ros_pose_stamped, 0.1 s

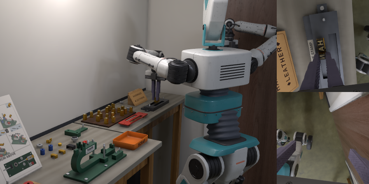R 281 -340 241, 0 0 -100, 0 -100 0, 128. L 509 1 46, 0 0 -100, -89 -46 0, 14. Base. Camera -1238 1365 632, 79 -56 -24, -57 -82 2
right_pose: {position: {x: 0.2805, y: -0.3400, z: 0.2405}, orientation: {x: -1.000, y: 0.001, z: 0.000, w: 0.000}}
right_gripper: {position: 0.1280}
left_pose: {position: {x: 0.5093, y: 0.0008, z: 0.0457}, orientation: {x: 0.854, y: -0.520, z: 0.001, w: 0.000}}
left_gripper: {position: 0.0141}
base: {forward: 0.0000, left: 0.0000, turn_left: 0.000}

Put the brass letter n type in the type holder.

right_pose: {position: {x: 0.2805, y: -0.3400, z: 0.2406}, orientation: {x: -1.000, y: 0.001, z: 0.000, w: 0.000}}
left_pose: {position: {x: 0.5112, y: -0.0016, z: 0.0382}, orientation: {x: 0.854, y: -0.519, z: 0.001, w: 0.000}}
left_gripper: {position: 0.0000}
